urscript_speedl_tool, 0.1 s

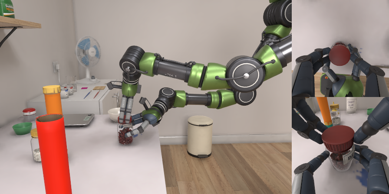R -84 327 821, -86 43 -30, -32 0 95, 56, tips 0 -36 145, 12 36 147, -12 37 146. L -86 270 823, -19 98 0, -1 0 100, 45, tips 0 31 145, 12 -32 147, -12 -31 146. Camera 1117, -1 23 97, 100 2 0

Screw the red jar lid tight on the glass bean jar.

speedl(in_tool([-0.002, 0.002, -0.027, 0.00, 0.00, 0.00]), a=5) # right
rq_move(134) # right
set_thumb([0.000, -0.017, 0.003]) # right
set_index([0.000, 0.019, 0.002]) # right
set_middle([0.000, 0.018, 0.002]) # right
speedl(in_tool([0.011, 0.000, -0.061, 0.05, -0.03, -0.08]), a=5) # left
rq_move(155) # left
set_thumb([0.000, 0.018, 0.000]) # left
set_index([0.000, -0.019, 0.001]) # left
set_middle([0.000, -0.017, 0.000]) # left
